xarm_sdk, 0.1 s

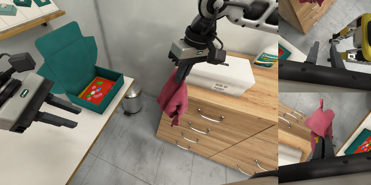R 380 -183 1079, -2 8 -100, -20 98 9, 4. L 283 134 1078, -5 -64 -77, -100 8 0, 29. Base. Head -8 50. Camera 116 -11 1348, 64 -9 -77, -14 -99 0
right.set_servo_cartesian([379.5, -183.1, 1078.7, 175.0, -0.1, -168.2])
right.set_gripper_position(29)
left.set_servo_cartesian([283.0, 134.1, 1077.8, 179.7, -39.9, -94.4])
left.set_gripper_position(221)
base.move(0.0, 0.0, 0.0)
head.move(-8.0, 50.1)

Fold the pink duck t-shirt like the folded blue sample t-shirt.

right.set_servo_cartesian([380.7, -182.5, 1078.5, 175.1, -0.1, -168.3])
right.set_gripper_position(10)
left.set_servo_cartesian([283.2, 135.0, 1077.7, 179.7, -39.9, -94.4])
base.move(-0.7, 0.0, 6.0)
